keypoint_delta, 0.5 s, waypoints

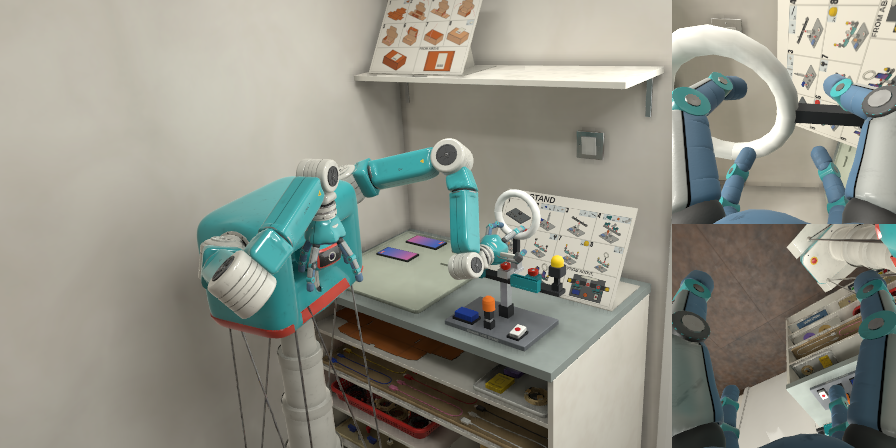R -77 574 1294, 0 100 0, 53 0 85, 126, tips 0 -73 123, 72 0 123, 0 72 123, -72 0 123. L 408 715 1713, 72 -1 70, 51 68 -52, 80, tips 0 48 123, 45 0 122, 0 -46 123, -44 0 123. Base. Camera 961, -4 34 94, 99 11 0

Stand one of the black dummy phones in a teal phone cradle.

R500500500499500500499499500 L433464469487581488488498526t500518500i522500501m500478500r478500500 B500500500
